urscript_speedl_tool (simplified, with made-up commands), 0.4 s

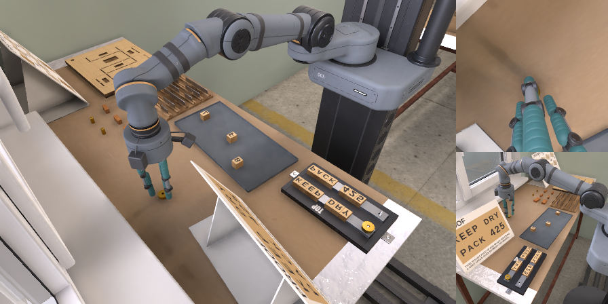R -189 642 549, 0 100 1, -73 0 68, 37. Base. Camera 1474, -2 69 73, 100 3 0

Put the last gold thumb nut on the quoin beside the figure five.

speedl(in_tool([0.001, -0.002, 0.031, 0.00, 0.00, 0.00]), a=5)
rq_move(182)
set_base([0.000, 0.000, 0.000])
